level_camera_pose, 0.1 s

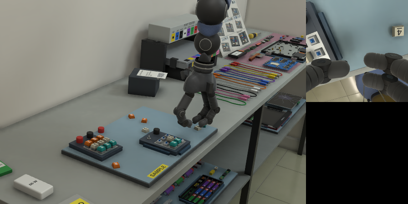R 168 587 1312, -5 100 -2, 82 5 57, 18, tips 0 -22 160, 15 18 161, -15 19 160. Base. Camera 654, 3 37 93, 100 -7 0
R542647578495600498582505557018t500500500i500500500m500500500 B500500500

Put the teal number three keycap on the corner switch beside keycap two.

R548647589494600494561508579017t500501499
